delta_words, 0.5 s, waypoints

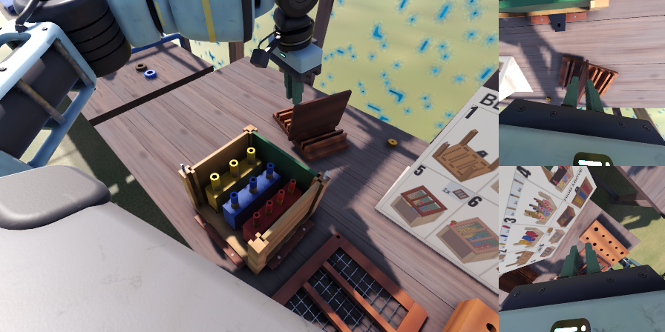R 473 180 28, 0 100 0, 3 0 -100, 14. L 102 294 439, 17 98 8, -47 1 88, 15. Base. Head 29 52. Camera 481, 0 78 62, 100 0 0

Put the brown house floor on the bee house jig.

R right 0 tipaway 0 L right 53 down 17 away 40 tipaway 2 cw 4 tipright 2 B500500500
